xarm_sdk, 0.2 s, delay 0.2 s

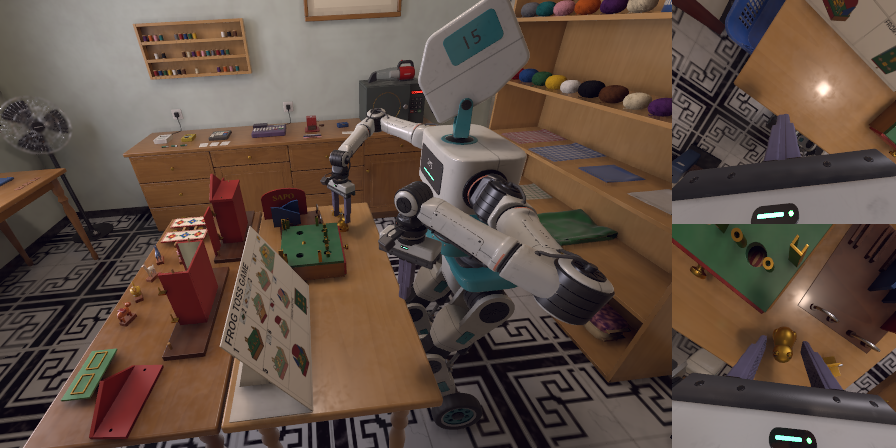R 414 -256 65, 0 0 -100, 56 -83 0, 64. L 290 341 193, 0 0 -100, 76 -64 0, 0. Base. Camera 458 908 759, -1 -85 -53, -100 4 -5
right.set_servo_cartesian([413.5, -256.1, 65.1, -179.9, 0.1, 34.3])
right.set_gripper_position(428)
left.set_servo_cartesian([289.8, 340.9, 193.4, 180.0, 0.0, 49.9])
left.set_gripper_position(0)
base.move(0.0, 0.0, 0.0)

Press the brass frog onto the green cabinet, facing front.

right.set_servo_cartesian([413.5, -255.8, 39.5, -179.9, 0.1, 34.5])
right.set_gripper_position(162)
left.set_servo_cartesian([289.8, 340.9, 193.5, 180.0, 0.0, 49.9])
